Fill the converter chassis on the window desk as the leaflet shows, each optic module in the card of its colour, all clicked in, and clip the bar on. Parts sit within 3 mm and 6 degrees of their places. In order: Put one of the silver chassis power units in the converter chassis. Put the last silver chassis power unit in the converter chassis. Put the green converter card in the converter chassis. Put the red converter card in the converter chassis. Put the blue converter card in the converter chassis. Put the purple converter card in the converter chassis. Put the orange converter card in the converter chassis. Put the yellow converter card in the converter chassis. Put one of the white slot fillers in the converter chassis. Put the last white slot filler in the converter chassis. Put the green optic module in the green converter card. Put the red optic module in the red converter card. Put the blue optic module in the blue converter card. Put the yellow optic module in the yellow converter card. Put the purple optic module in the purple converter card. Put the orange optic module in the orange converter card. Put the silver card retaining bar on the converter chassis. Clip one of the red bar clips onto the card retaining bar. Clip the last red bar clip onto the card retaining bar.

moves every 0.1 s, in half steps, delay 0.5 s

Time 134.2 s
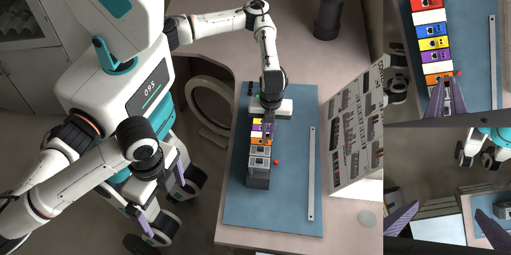C552 R462684339500600500548500588128e397643314 L535751431500600500598500482011e532680506

hold
L502518501
hold
hold
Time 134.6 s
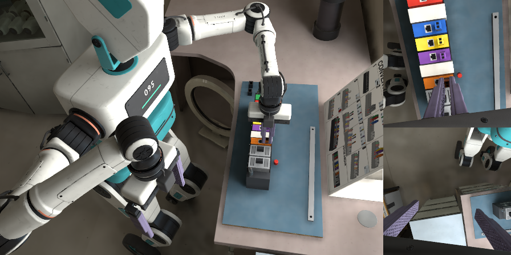C552 R462684339500600500548500588128e397643314 L535756431500600500598500481011e532682506

L502510501
L502502501500500500513
hold
hold
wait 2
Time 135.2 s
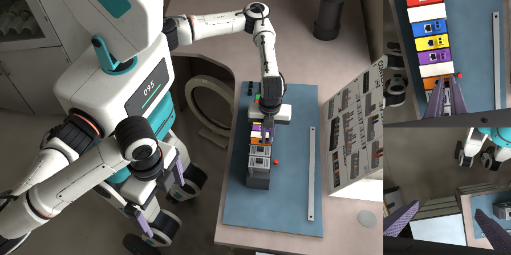C552 R462684339500600500548500588128e397643314 L535756431500600500598500481011e532682506

L500500500
hold
hold
hold
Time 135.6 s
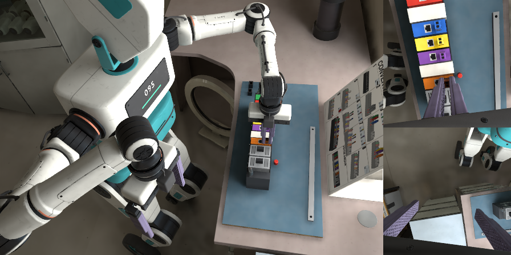C552 R462684339500600500548500588128e397643314 L535756431500600500598500481024e532682506

L504478498
L511460496500500500509
L533462486e504476485
L557476475500502500500
L578496466
L590518461500502500500
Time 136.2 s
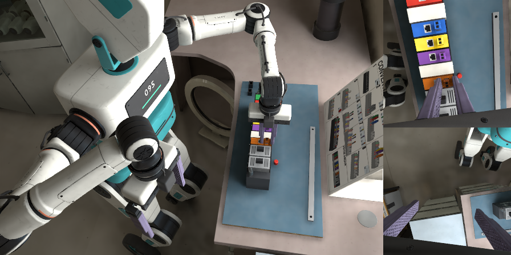C552 R463684339500600500548500588128e397643314 L536754431500600500598500481024e532681506

L592536459
L589546462498502499500
L584556466
L574564468500502497500e493526424
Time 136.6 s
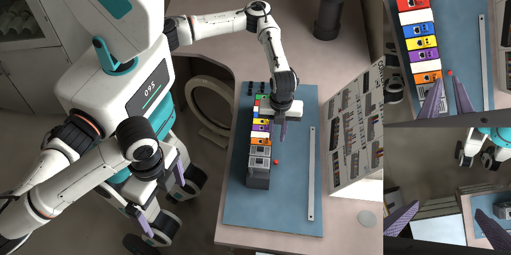C552 R462684339500600500548500588128e397643314 L547749426500600500598500481033e533678500

L553560477
L530548486
L512530495
hold
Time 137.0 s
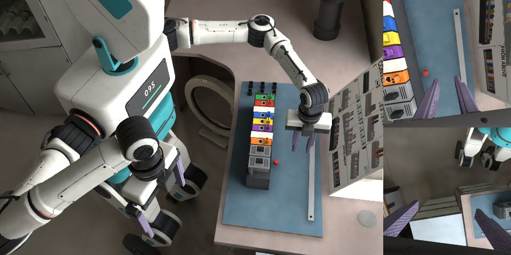C552 R463684339500600500548500588128e397643314 L564756419499600500598501479033e534682489

hold
hold
L500516500
L500532500
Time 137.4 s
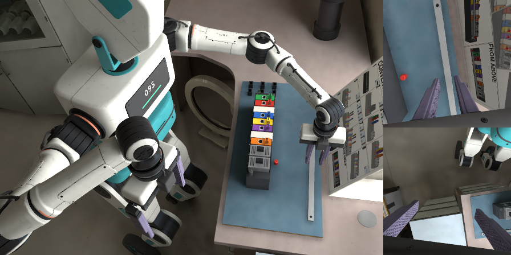C552 R463684339500600500548500588128e397643314 L574768415499600500598501479033e532688475

L500546500
L500550500
L500544500
L501530498
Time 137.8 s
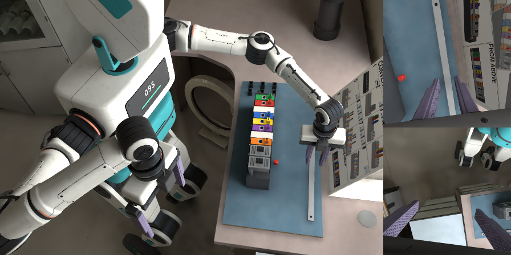C552 R462684339500600500548500588128e397643314 L574770415500600500598500479033e532689475

L500516500
hold
hold
L500500500500500500474
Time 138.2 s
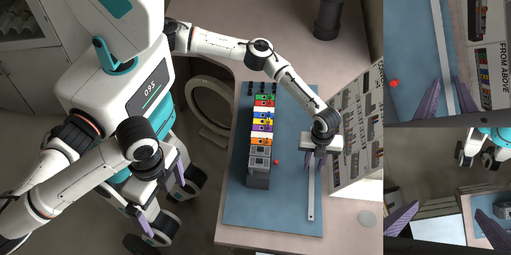C552 R463684339500600500548500588128e397643314 L574780415500600500598500479033e530694473

hold
hold
hold
hold
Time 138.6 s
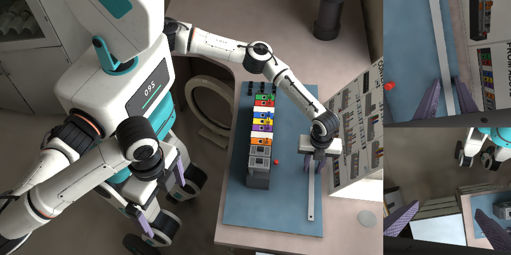C552 R463684339500600500548500588128e397643314 L574782415500600500598500479033e530695472

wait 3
L499478502
L493452505
L481428513e517458543
L468416523e515450563
L453416534e512456573
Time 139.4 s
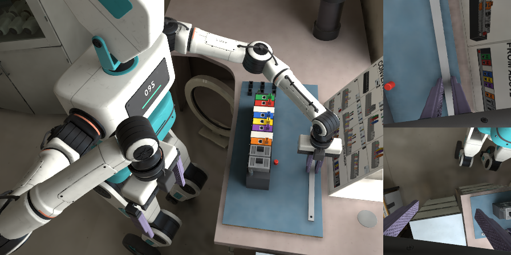C552 R463684339500600500548500588128e397643314 L574782415500600500598500479017e530695472

L443424541e505464578
L434434544500498503500e502468572
L428442549e497474573
L424452554e492476572
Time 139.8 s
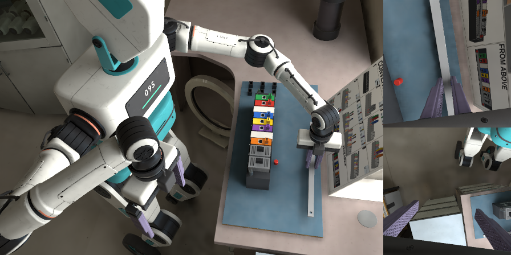C552 R463684339500600500548500588128e397643314 L571770416501600500598499479017e533687482

L423458555502498501500
L418470557
L417478558
L420492555500498503500
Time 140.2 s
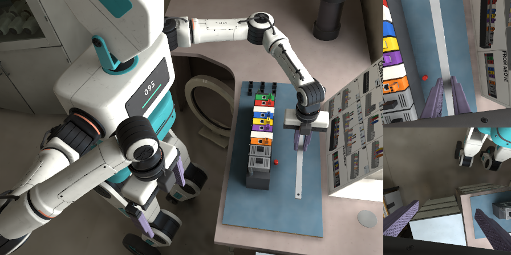C552 R463684339500600500548500588128e397643314 L560756424501600499598499479017e534682495

L426506551
L449522536
L473530519
L488520508
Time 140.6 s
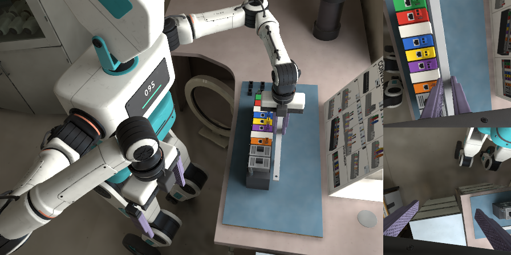C552 R463684339500600500548500588128e397643314 L541746438501600500598499481017e530677514

L496506502
hold
hold
hold
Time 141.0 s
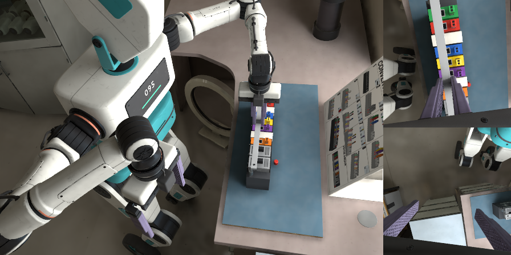C552 R462684339500600500548500588128e397643314 L528749447501600500598499481017e527679522

L500504500
L500508500
L501510498e501496498
L501510498
L500510500
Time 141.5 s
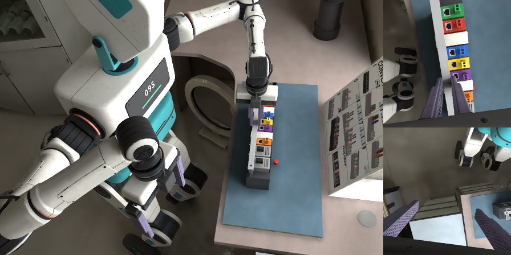C552 R463684339500600500548500588128e397643314 L527751447500600500598500481017e526680523

L500512500
L500512500
L500510500
L500510500
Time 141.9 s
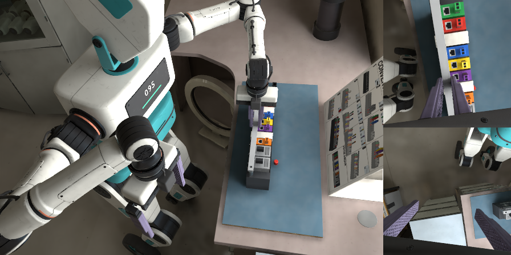C552 R463684339500600500548500588128e397643314 L527753447500600500598500481017e527680522

L500510500
L500506500
L500500500
hold
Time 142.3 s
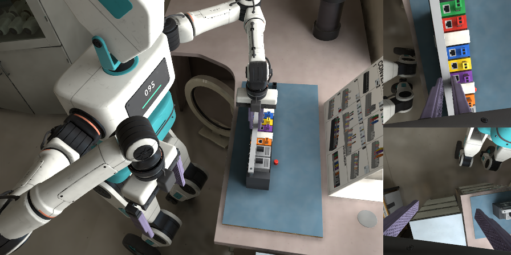C552 R463684339500600500548500588128e397643314 L527755447500600500598500481017e527681522

hold
hold
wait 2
L500500500500500500513
hold
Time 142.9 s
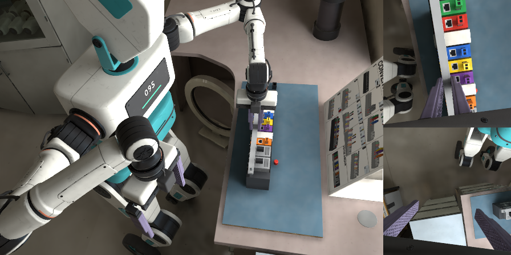C552 R463684339500600500548500588128e397643314 L527757447500600500598500481017e527681522

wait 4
L503476505
L507454516
L519442542
L532444568
L540458586
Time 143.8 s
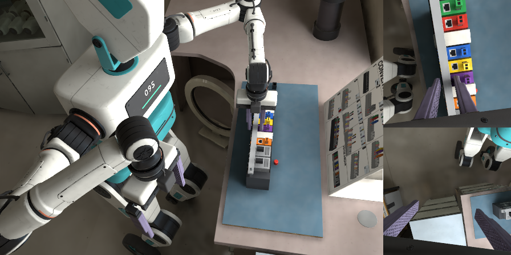C552 R463684339500600500548500588128e397643314 L527757447500600500598500481030e527681522

L544474594
L546492598500502500500
L547506599
L544522597
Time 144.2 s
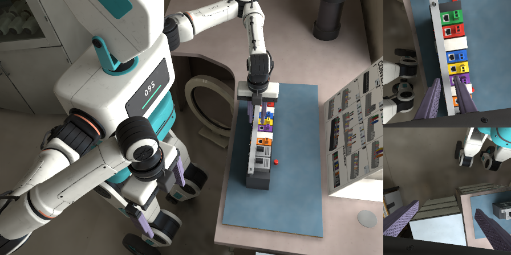C552 R463684339500600500548500588128e397643314 L530747454501600500598499481030e522677531

L544534591
L540554583503502500500
L533570572
L524588549
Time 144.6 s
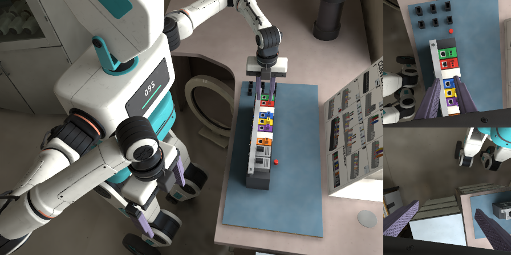C552 R463684339500600500548500588128e397643314 L540742475500600499598500480030e509677546

L515596528
L507582511
L502558501
L498530499
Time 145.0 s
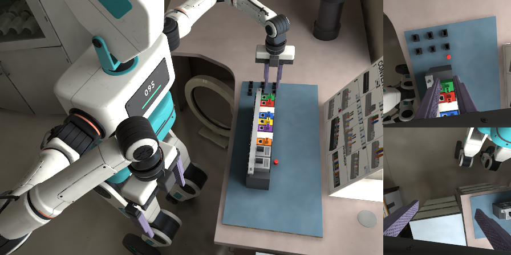C552 R462684339500600500548500588128e397643314 L549752494500600500598500480030e501678553

hold
L500500500
hold
L500502500
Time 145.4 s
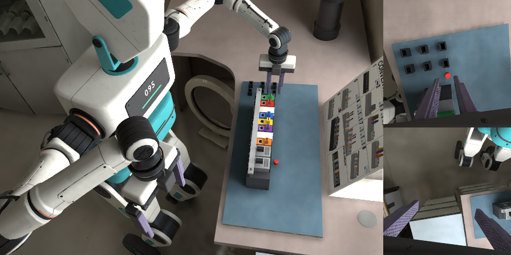C552 R463684339500600500548500588128e397643314 L552770500500600500598500479030e503680551

L501518498
L501534498
L501538498
L500532500
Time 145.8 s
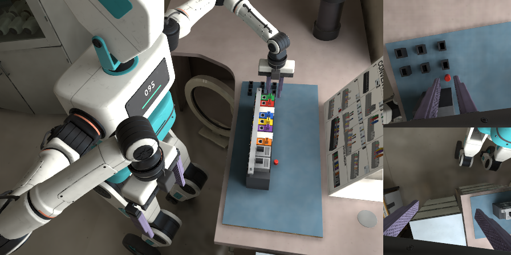C552 R463684339500600500548500588128e397643314 L552773500500600500598500479030e503681551

L500518500
hold
L500500500
L500500500500500500470
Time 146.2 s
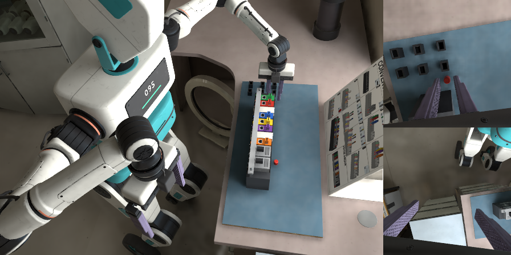C552 R463684339500600500548500588128e397643314 L552778499500600500598500480030e505682550

hold
hold
hold
hold
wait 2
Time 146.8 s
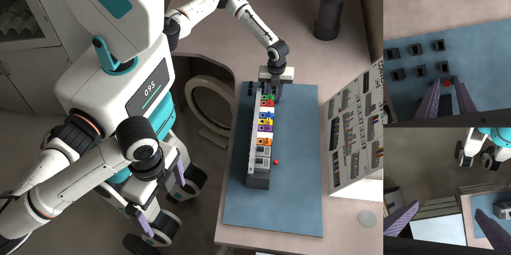C552 R463684339500600500548500588128e397643314 L552781500500600500598500480030e505682549

hold
L500480500
L500456500
L500430500
L499414502
L496406499
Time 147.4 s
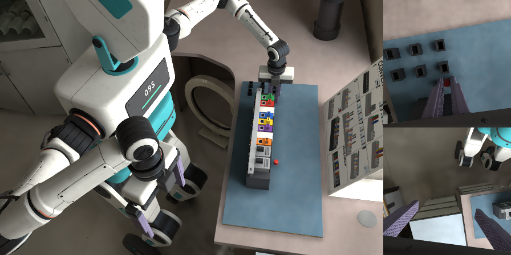C552 R463684339500600500548500588128e397643314 L552781499500600500598500480015e505682549

L488408495
L469420487
L451436477499498502500
L441462471499496502500
